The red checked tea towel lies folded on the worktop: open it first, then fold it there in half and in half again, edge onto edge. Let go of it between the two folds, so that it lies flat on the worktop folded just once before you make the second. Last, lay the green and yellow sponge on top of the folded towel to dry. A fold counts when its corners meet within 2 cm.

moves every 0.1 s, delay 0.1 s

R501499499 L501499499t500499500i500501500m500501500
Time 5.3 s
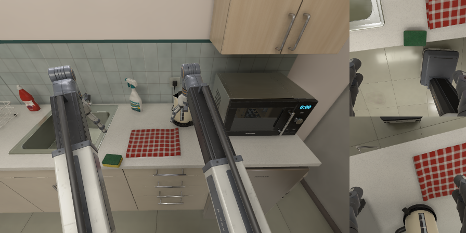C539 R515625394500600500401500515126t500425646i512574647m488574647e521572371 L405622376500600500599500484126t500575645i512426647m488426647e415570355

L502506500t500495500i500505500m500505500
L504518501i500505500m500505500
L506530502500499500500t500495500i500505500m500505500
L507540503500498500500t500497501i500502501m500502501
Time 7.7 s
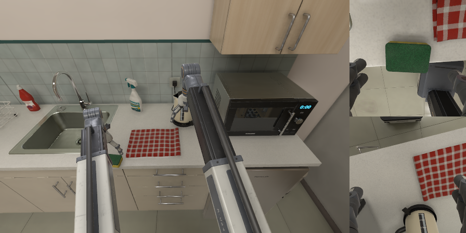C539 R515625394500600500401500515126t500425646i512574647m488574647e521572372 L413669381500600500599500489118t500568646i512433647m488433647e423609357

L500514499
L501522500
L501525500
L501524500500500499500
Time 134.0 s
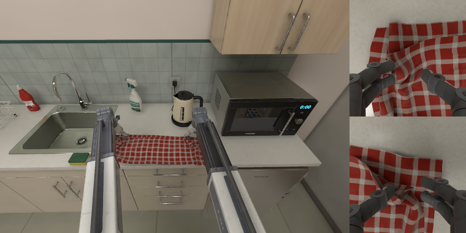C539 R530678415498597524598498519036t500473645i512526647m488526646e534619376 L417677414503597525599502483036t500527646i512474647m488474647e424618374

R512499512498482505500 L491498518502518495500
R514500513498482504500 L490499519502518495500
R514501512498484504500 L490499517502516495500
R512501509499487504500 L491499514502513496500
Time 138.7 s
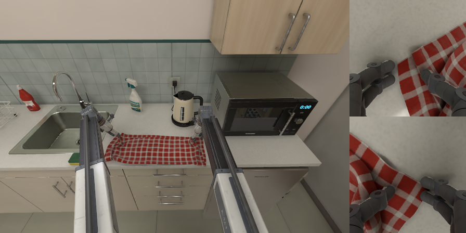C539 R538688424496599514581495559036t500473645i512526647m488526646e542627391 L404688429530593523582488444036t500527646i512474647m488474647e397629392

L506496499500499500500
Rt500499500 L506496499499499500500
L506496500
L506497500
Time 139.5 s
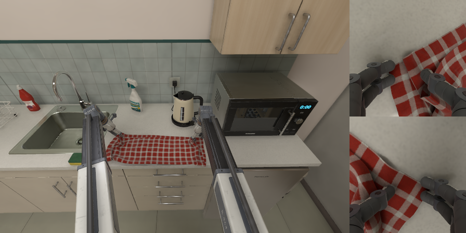C539 R538688424496599514581495559036t500473645i512526647m488526646e543627391 L408687429530593523582487445036t500527646i512474647m488474647e401628392

L505502499
L503502499
L501502499
L501502499
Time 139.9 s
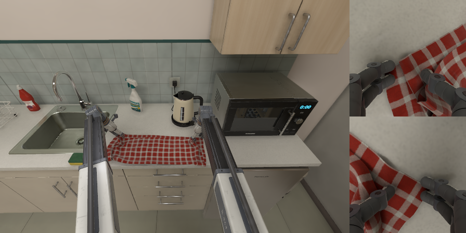C539 R538688424496599514581495559036t500473645i512526647m488526646e543627391 L410688429530593523582487445036t500527646i512474647m488474647e402629392

L501502499
R500499499 L501498499
hold
hold
hold
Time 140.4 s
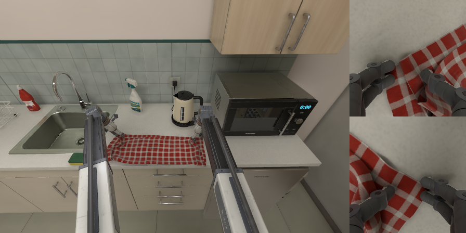C539 R538688424496599514581495559036t500473645i512526647m488526646e542627391 L410688429529593523582488445036t500527646i512474647m488474647e403629392

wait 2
R501499499500500501500 L500499499
R501499499499500503500 L500501499
R501499499498500503500 L501502499
hold
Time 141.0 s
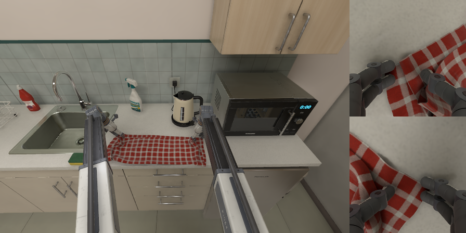C539 R538688424493599513581498559036t500473646i512526647m488526646e543627391 L410688430529593523582488444036t500527646i512474647m488475646e402629392

R500500499 L501501499m500499500
hold
L501500498
hold
L499500499m500499501
L495500499
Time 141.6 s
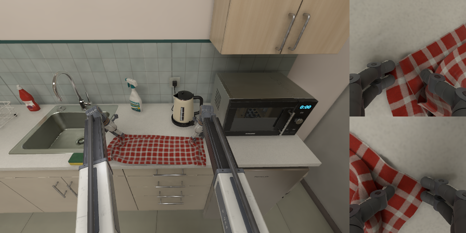C539 R538688424493599512581499559036t500473646i512526647m488526646e544627392 L410688429529593523582488444036t500527646i512474647m488474646e403629392

Rm500500501 L491501499
L490501499
L490502499m500496502
L491502498m500495502
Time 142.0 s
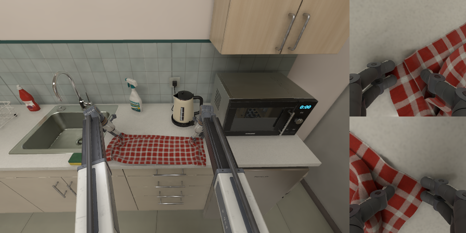C539 R538688424493599512581499559036t500473646i512526647m488526647e544627392 L407689430529593523582488444034t500527646i512474647m488477646e400629393

L494502498m500493502
R500500499 Lm500492502
Lm500491502
Lm500490503
Lm500489503
L497502499501500501500
L493503498503500504500m500488503
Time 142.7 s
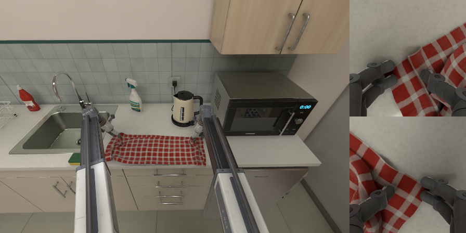C539 R538688424493599512581499559036t500473646i512526647m488526647e544627392 L405689429529593523582488444034t500527646i512474647m488478646e398629393

Rm500501500 L491504498504500505500m500487503
L490504498503500504500
L490504498502500502500m500487503
L490504497501500502500
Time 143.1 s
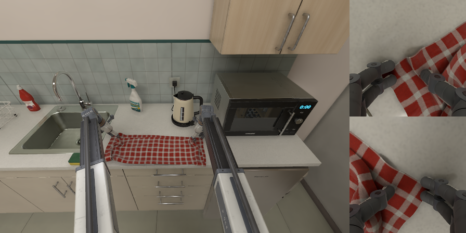C539 R538688425493599512581499559036t500473646i512526647m488526647e544627392 L402689429524593527583495444035t500527646i512474647m488476646e398629390

L491504497501500502500m500487502
L493504498501500503500m500487502
L495504498500500505500
L498505499499500506500
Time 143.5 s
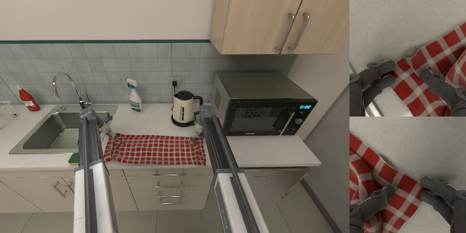C539 R538688424493599512581499559036t500473646i512526647m488526646e544627392 L398689429521593529582499443036t500527646i512474647m488474646e397629388

L500504499499499505500
Rm500501501
hold
Lm500492502
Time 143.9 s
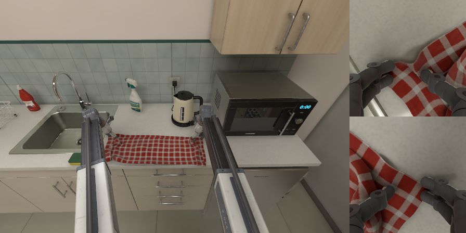C539 R538688424493599512581499559036t500473646i512526647m488526646e544627392 L398690428514595529583505444037t500527646i512474647m488471646e401629388

Lm500493503
Lm500494503
R500500500501500499500
R500500500501500498500t500502500i500499500m500498500 Lm500494502
R499501499t500507498i500495499m500495499 L499504500m500495502
Rt500512497i500491498m500491498 Lm500495501
